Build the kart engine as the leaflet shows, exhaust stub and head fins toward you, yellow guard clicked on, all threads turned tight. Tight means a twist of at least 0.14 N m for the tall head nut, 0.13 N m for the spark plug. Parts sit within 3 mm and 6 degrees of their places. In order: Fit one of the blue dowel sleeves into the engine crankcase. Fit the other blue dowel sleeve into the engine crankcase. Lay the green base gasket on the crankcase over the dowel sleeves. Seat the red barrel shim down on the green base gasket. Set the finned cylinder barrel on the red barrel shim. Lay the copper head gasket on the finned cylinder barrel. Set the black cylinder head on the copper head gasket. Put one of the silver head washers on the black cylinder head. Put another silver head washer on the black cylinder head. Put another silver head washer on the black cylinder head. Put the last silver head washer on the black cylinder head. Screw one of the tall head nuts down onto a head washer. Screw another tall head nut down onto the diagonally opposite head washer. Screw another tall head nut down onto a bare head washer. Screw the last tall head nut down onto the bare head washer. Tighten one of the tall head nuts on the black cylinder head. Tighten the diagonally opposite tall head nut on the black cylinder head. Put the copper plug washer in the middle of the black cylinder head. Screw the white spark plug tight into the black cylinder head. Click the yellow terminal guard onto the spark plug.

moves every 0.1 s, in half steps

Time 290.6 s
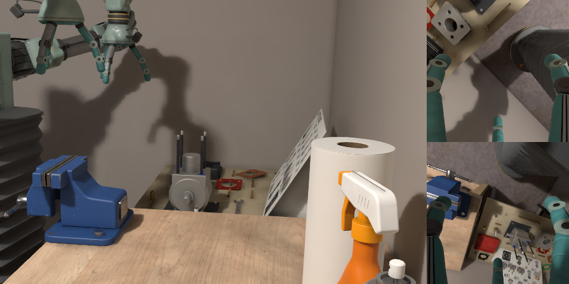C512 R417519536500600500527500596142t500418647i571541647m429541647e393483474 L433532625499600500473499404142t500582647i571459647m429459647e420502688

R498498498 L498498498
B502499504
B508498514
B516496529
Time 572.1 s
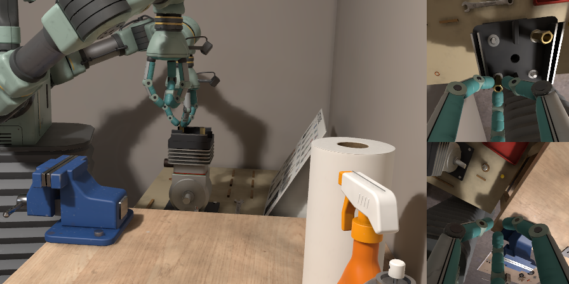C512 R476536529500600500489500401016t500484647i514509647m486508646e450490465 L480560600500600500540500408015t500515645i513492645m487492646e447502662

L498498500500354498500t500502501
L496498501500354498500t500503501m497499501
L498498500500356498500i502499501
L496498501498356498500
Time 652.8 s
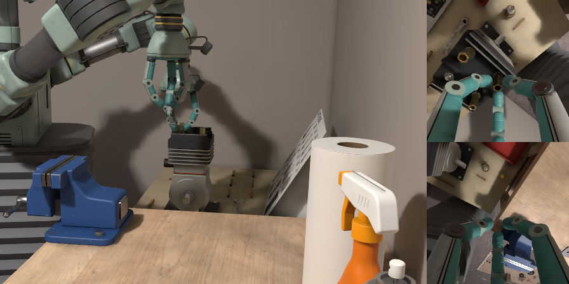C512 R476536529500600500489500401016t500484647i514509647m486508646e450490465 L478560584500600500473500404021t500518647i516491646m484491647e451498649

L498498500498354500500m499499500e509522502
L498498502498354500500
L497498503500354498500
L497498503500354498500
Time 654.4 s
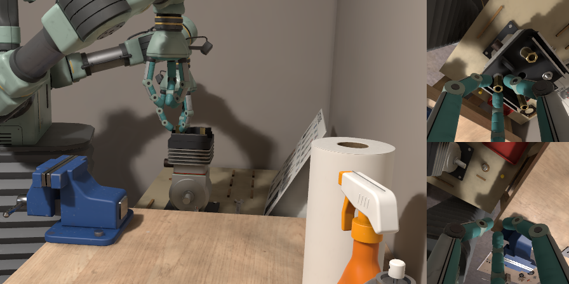C512 R476536529500600500489500401016t500484647i514509647m486508646e450490465 L478560584500600500530500595022t500519647i516491646m483490646e455511650

L498498502500378498500
L497496503500420498500
L497498503500460500500
hold
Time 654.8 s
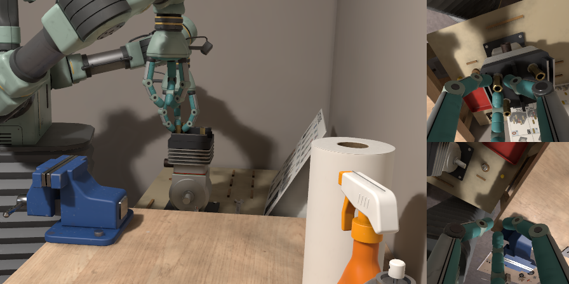C512 R476536529500600500489500401016t500484647i514509647m486508646e450490465 L478560584500600500486500599022t500519647i516491646m483490646e456513649

hold
hold
L496498501500504500500t500496500i497502500m503502500
L496496501500508500500t500495500i496502500m504502500
L496496501500522500500t500495500m504502500
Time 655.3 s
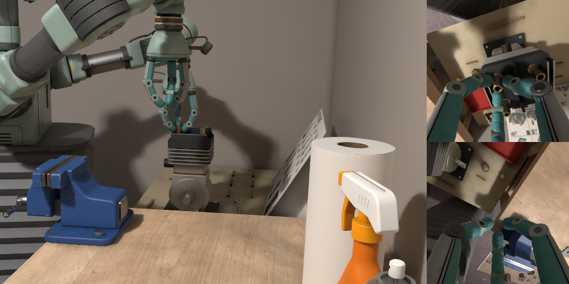C512 R476536529500600500489500401016t500484647i514509647m486508646e450490465 L478560584500600500486500599017t500515647i515492646m485492647e456513649

L496496501500540500500t500496500i496502500m504502500
L498496502500574500500t500497498i496502498m504502498
L498496502500604500500t500490495i488507493m512507493
L498498502500628500500t500487492i485509490m516509489e494482501
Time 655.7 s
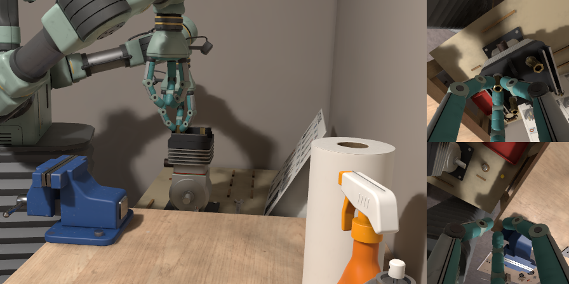C512 R476536529500600500489500401016t500484647i514509647m486508646e450490465 L478560584500600500517500598010t500512646i511494645m488493646e455511649

L498496500500640500500t500487493m516509490
L496496501500644500500t500486492i483509489m517510489
L496494501500646500500t500483490i479512485m521513485
L496494501500646500500t500480488i476513482m524514482
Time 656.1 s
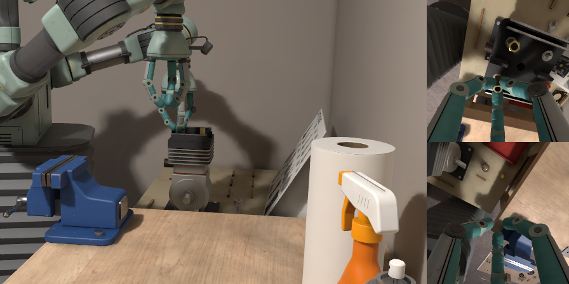C512 R476536529500600500489500401016t500484647i514509647m486508646e450490465 L478560584500600500580500560008t500511645i510495645m489494645e454508649

L496494501500646500500t500479487m525515481
L496494501500646500500i476513482
L496494501500646500500t500480488m524514482
L496494501500646500500i477513483
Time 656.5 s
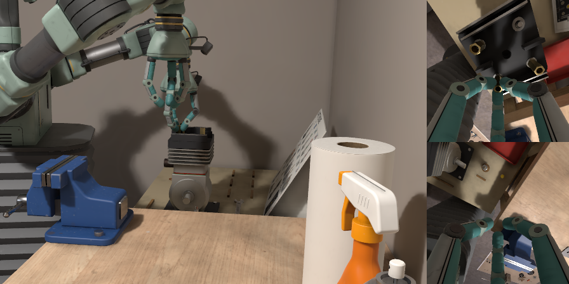C512 R476536529500600500489500401016t500484647i514509647m486508646e450490465 L479560584500600500599500486007t500511645i510495645m490494645e453504649

L496494501500646500500
L496494501502646500500m523514483
L496494501502646500500
L496494501502646500500e497490497
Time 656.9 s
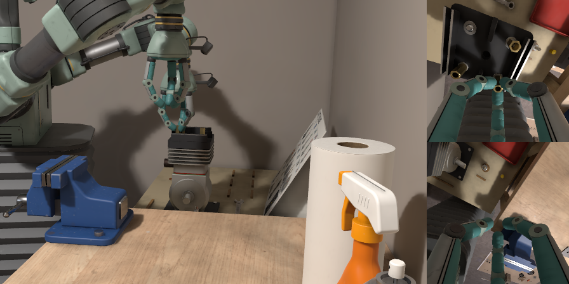C512 R476536529500600500489500401016t500484647i514509647m486508646e450490465 L479560584500600500561500421007t500511645i510495645m490494645e452501649

L497494503500646502500
L497494503500646502500
L497494503500644502500
L497494503500644500500t500481489i477512484m522514484
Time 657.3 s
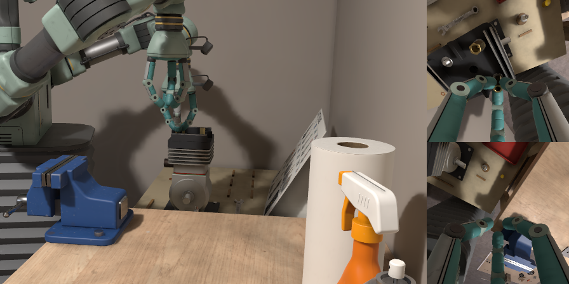C512 R476536528500600500489500401016t500484647i514509647m486508646e450490465 L479560584500600500487500401007t500511645i510495645m490494645e451499649

L497494503500646500500
L497494503500646500500
L497494503500646500500
L497494503500646500500t500482489i478512484m521514484
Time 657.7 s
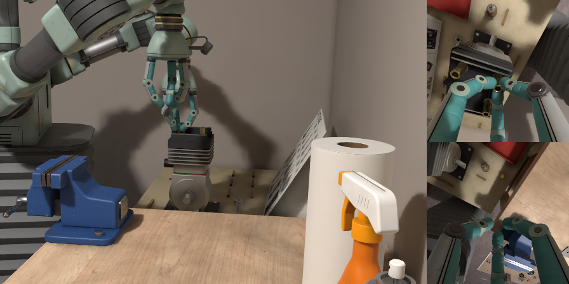C512 R476536528500600500489500401016t500484647i514509647m486508646e450490465 L479560584500600500421500438007t500511646i510495645m490494645e450497648

L497494503500646500500
L497494503502646500500m520514484
L497494503502638500500
L497494503502602500500
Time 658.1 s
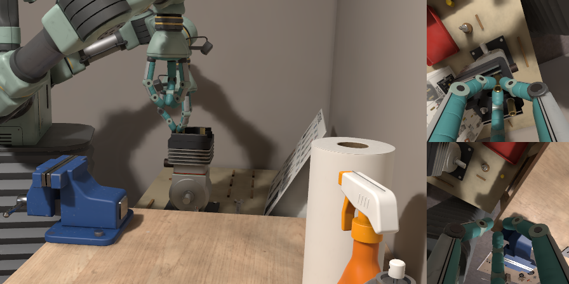C512 R476536528500600500489500401016t500484647i514509647m486508646e450490465 L478560584500600500401500511007t500511645i510495645m490494645e449495648

L497494503500560500500
hold
hold
Lt500484490i480511486m518513486
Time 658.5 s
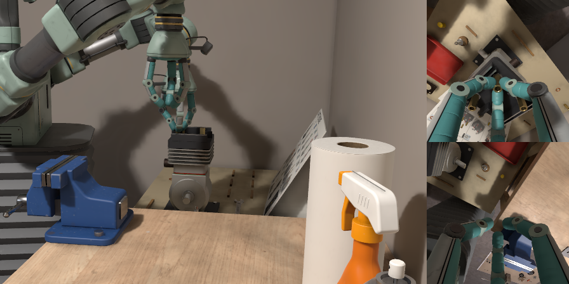C512 R476536529500600500489500401016t500484647i514509647m486508646e450490465 L478560584500600500407500536007t500511645i510495645m490494645e449495648

Lt500482489i478512484m521515484
L497494503500498500500t500490495i488506493m511508493
L497494503500494500500t500500501i499500500m501500500
L497494503500486500500t500502500i501499500m499499500
L497496503500472500500t500503500i502499500m498499500
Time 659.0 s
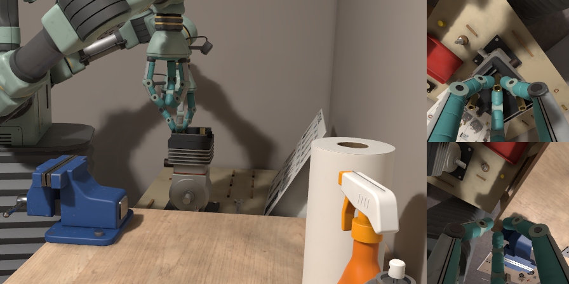C512 R476536529500600500489500401016t500484647i514509647m486508646e450490465 L478560584500600500405500533012t500513646i512493646m488492646e449495648

L498498502500446500500t500503499i502499499m497499499
L498498500500410498500
L498498500500382498500m499500500
L496498501500364498500t500501500
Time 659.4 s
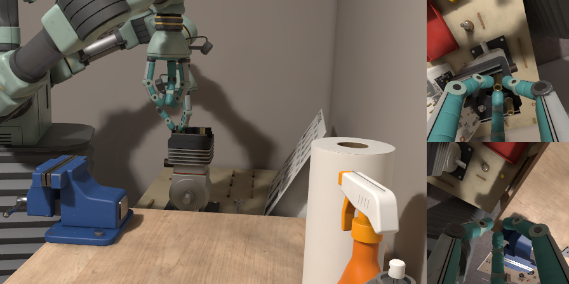C512 R476536529500600500489500401016t500484647i514509647m486508646e450490465 L479560584500600500401500487016t500516646i514493645m486492645e449495648

L496498501498358500500t500502501i501499501m499499501e509518502
L497498503498354500500t500502501i502498501m498499501
L497498503498354498500t500502501
L498498502500354498500i502499501
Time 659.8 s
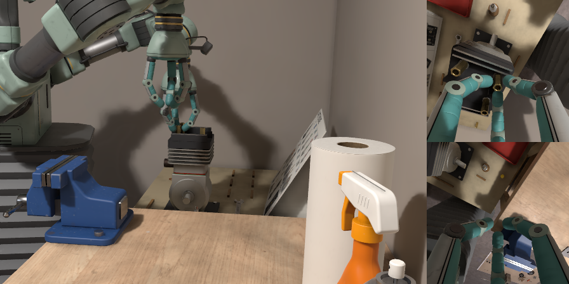C512 R476536529500600500489500401016t500484647i514509647m486508646e450490465 L478560584500600500438500421020t500518647i515491646m485491646e450497649

L496498501500354498500t500501500
L498498500500354500500t500501500m499500500
L496498501498354500500
L498498502498354498500
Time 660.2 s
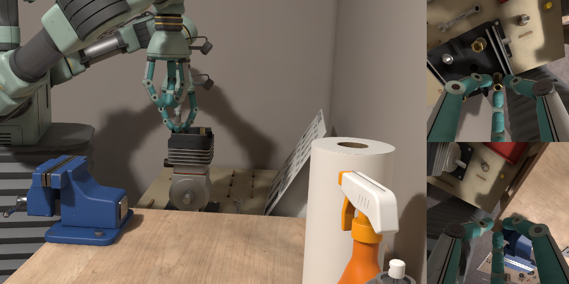C512 R476536528500600500489500401016t500484647i514509647m486508646e450490465 L478560584500600500511500401022t500519647i516491647m484491646e451499649

L498498502500354498500
L498498502500354498500e509524502
L496498501500354500500
L496498501498354498500
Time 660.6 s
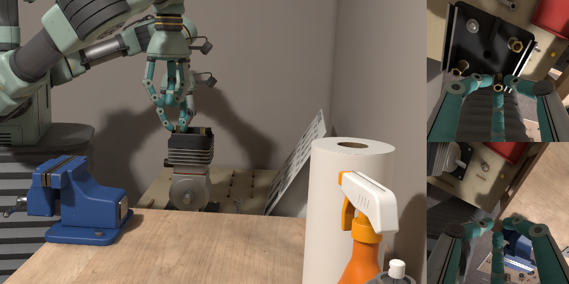C512 R476536529500600500489500401016t500484647i514509647m486508646e450490465 L478560584500600500578500437022t500519647i516491647m484491646e452502649

L497498503498354500500
L497498503498356498500
L497498503500356500500
L498496500500354500500
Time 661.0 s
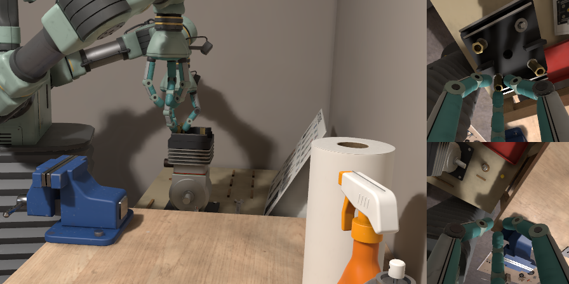C512 R476536529500600500489500401016t500484647i514509647m486508646e450490465 L478560584500600500600500510022t500519647i516491647m484491646e453505650

L498498500500354500500
L498498500500354498500
L498498500500354498500
L496498501500354498500
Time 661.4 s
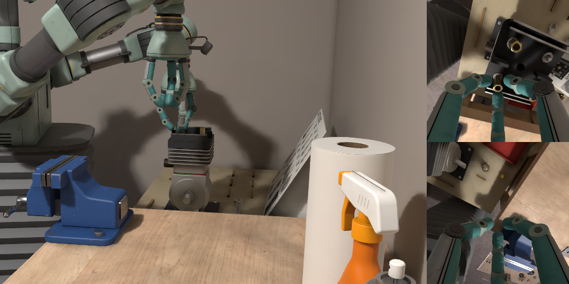C512 R476536529500600500489500401016t500484647i514509647m486508646e450490465 L478560584500600500564500577022t500519647i516491647m484491646e454508649

L496498501498354498500e510536500
L497498503498354500500
L497498503498378500500
L498496502500420500500
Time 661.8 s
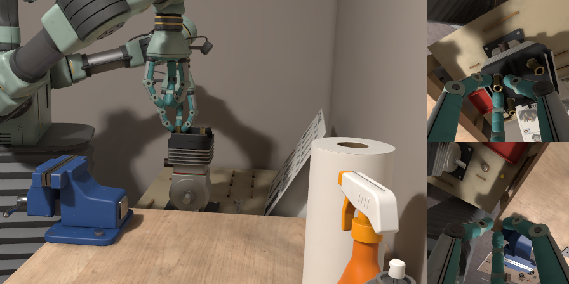C512 R476536529500600500489500401016t500484647i514509647m486508646e450490465 L478560584500600500496500600022t500519647i516491647m484491646e455513649

L498498500500460500500
L498496500
hold
hold
L497498503500504500500t500496500i496502500m503502500
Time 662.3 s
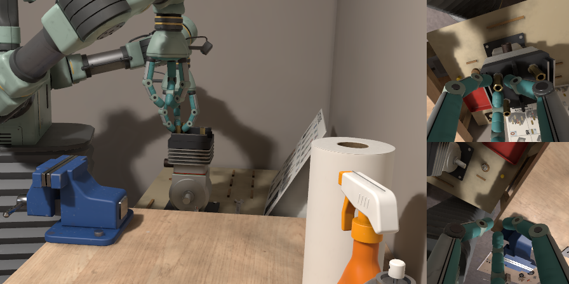C512 R476536529500600500489500401016t500484647i514509647m486508646e450490465 L478560584500600500485500599022t500519647i516491647m484491646e456513649

L497498503500510500500t500495500m504502500
L497498503500522500500t500495500i495502500m504502500
L497498503500540500500t500496500i496502500m504502500
L498498500500572500500t500494497i491505496m508505496
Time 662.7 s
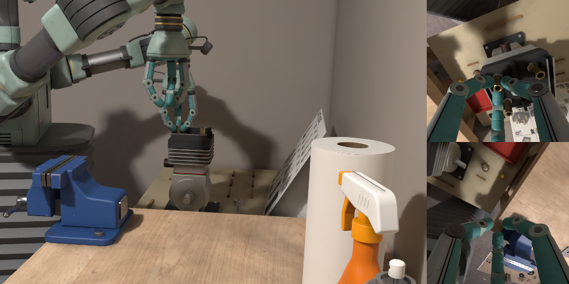C512 R476536529500600500489500401016t500484647i514509647m486508646e450490465 L478560584500600500494500600012t500513647i512493647m487493647e456513649

L498498500500604500500t500488493i484509490m516509490
L496498501500628500500t500487493i484510489m516509489
L497496503500640500500t500489494i487508491m514507491
L497496503500644500500t500488494i485509491m516508491
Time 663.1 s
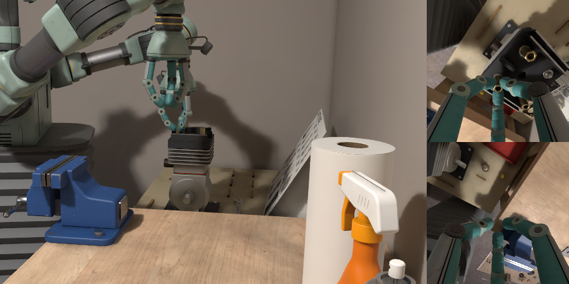C512 R476536529500600500489500401016t500484647i514509647m486508646e450490465 L478560584500600500551500586008t500512646i510494646m489494645e454509649

L498496500500646500500t500486492i483510488m518510488
L496496501500646500500t500483491i480512486m521511486
L496496501500646500500t500483490i479512485m522512485
L496494501500646500500
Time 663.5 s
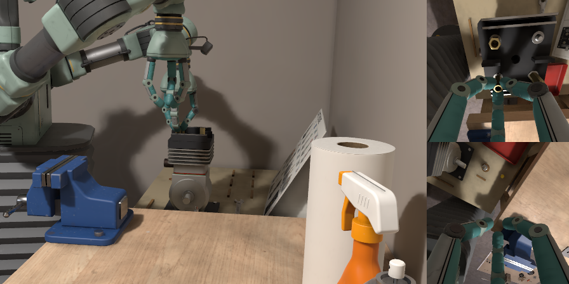C512 R476536529500600500489500401016t500484647i514509647m486508646e450490465 L478560584500600500597500525008t500512646i510495646m489494645e453505650

L496494501502646500500m521512486e495486497
L496494501502646500500m520511486
L496494501500646500500
L496494501500646500500
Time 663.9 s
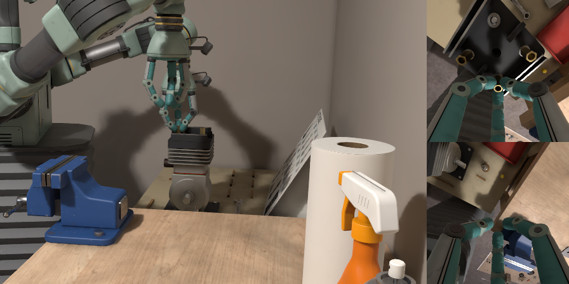C512 R476536529500600500489500401016t500484647i514509647m486508646e450490465 L479560584500600500586500450008t500512646i510495646m490494645e452503649

L496494501500646500500
L496494501500646500500
L496494501502646500500
L496494501502646500500
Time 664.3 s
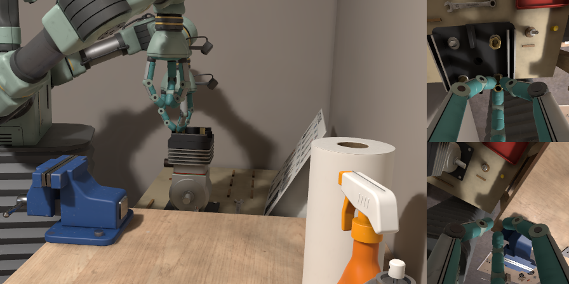C512 R476536529500600500489500401016t500484647i514509647m486508646e450490465 L479560584500600500526500403008t500512645i510495646m490494645e451500649

L496494501500646500500
L495494503500646502500
L495494503500646502500
L497494503500646500500
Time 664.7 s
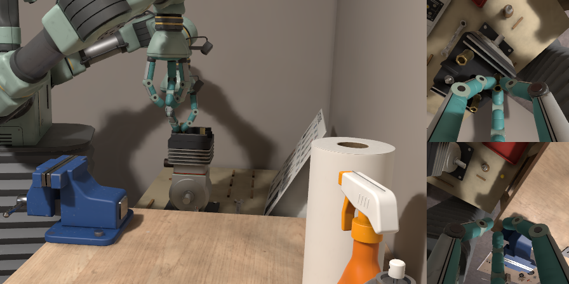C512 R476536528500600500489500401016t500484647i514509647m486508646e450490465 L479560584500600500451500413007t500512645i510495646m490494645e450498649

L497494503500644500500
L495494503500644500500
L497494503502646500500
L497494503502646500500
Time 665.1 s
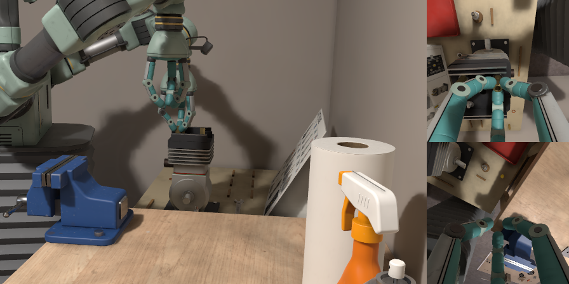C512 R476536528500600500489500401016t500484647i514509647m486508646e450490465 L479560584500600500404500472008t500511645i510494646m490494645e450496648

L497494503502638500500t500484491m519513486
L497494503500602500500
L497494503500560500500
hold
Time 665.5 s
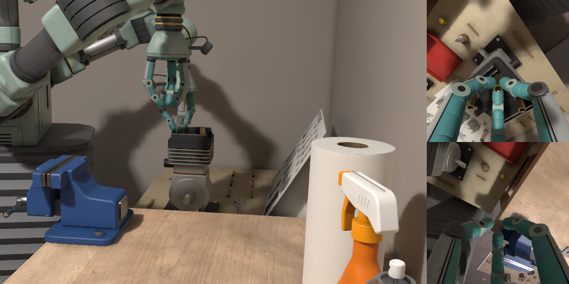C512 R476536528500600500489500401016t500484647i514509647m486508646e450490465 L478560584500600500406500533008t500511645i510494646m489494645e449495648

Lt500486492i481510487m518511488
Lt500484491i479512485m520512486
hold
L497494503500498500500t500492496i489506494m510507494
L497494503500494500500t500501500i499500500m500501500
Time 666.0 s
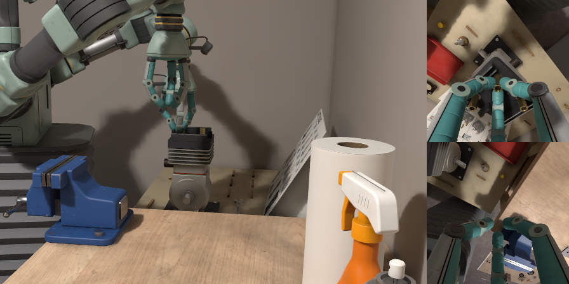C512 R476536528500600500489500401016t500484647i514509647m486508646e450490465 L478560584500600500407500536008t500512646i510494646m489494646e449495648

L497494503500486500500t500502500i501499500m499499500
L497496503500472500500t500503500i502499500m498499500
L497496503500444500500t500503500i502499499m497499499
L497498503500410500500i502499499
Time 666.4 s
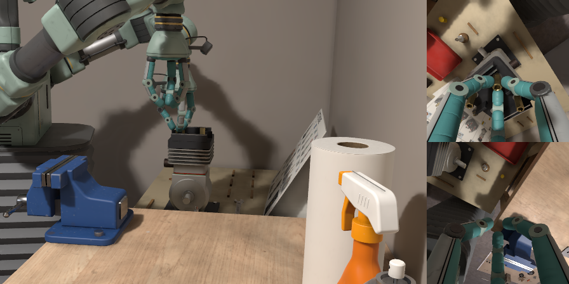C512 R476536529500600500489500401016t500484647i514509647m486508646e450490465 L478560584500600500403500524014t500515646i513493646m487493646e449494648

L498498500500382498500
L498498500500364498500e509518502
L498498500500358498500
L496498501498356500500t500501500i501499500m500499500
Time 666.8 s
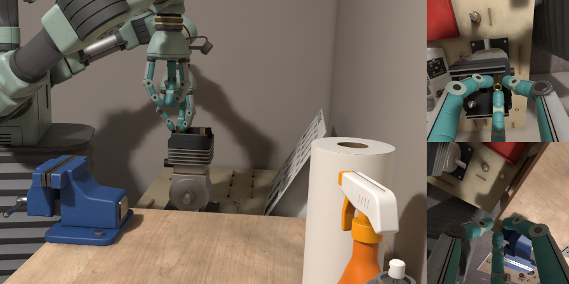C512 R476536529500600500489500401016t500484647i514509647m486508646e450490465 L478560584500600500409500459017t500516646i514492646m485492645e450496648

L497500503498354498500t500502501i502499501m499499501
L497498503498354498500
L497498503500354498500m499499501
L498498502500354500500t500501500
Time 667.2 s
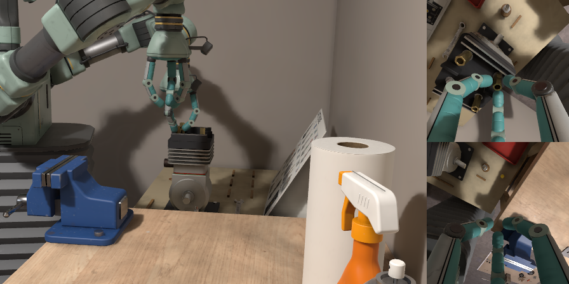C512 R476536529500600500489500401016t500484647i514509647m486508646e450490465 L478560584500600500463500407020t500518647i516491647m484491646e451498649

L498498500498354500500m499499500
L498498500498354500500
L498498500500354498500
L497498503500354498500
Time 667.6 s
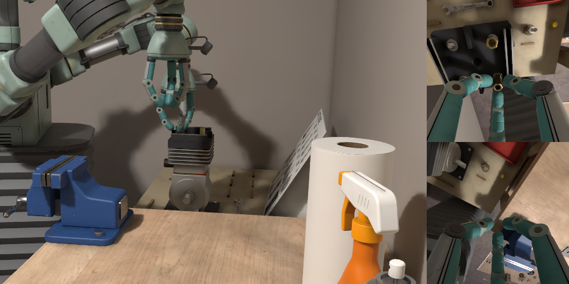C512 R476536528500600500489500401016t500484647i514509647m486508646e450490465 L478560584500600500539500408022t500519647i516491647m484491646e451500649

L497498503500354498500
L496496501498354498500
L496496501498354500500
L496496501498354500500
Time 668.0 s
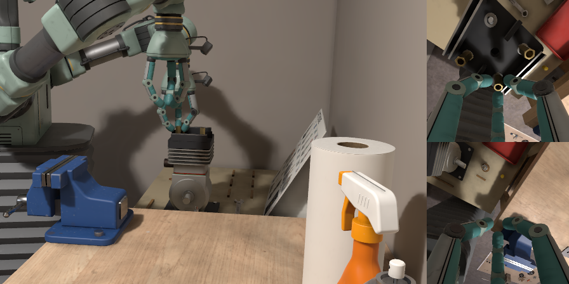C512 R476536529500600500489500401016t500484647i514509647m486508646e450490465 L478560584500600500593500463022t500519647i516491647m483490646e452502649

L498498500500356500500e510528500
L498500502500354500500
L498498502500354498500
L498498502500354498500
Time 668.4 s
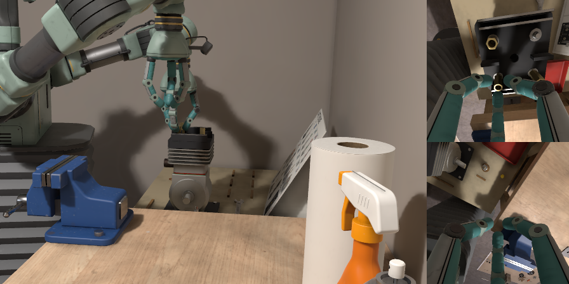C512 R476536529500600500489500401016t500484647i514509647m486508646e450490465 L478560584500600500592500538022t500519647i516491647m483490646e453506650

L496496501500354498500
L496498501498354500500
L496498501498354500500
L498498502498356500500
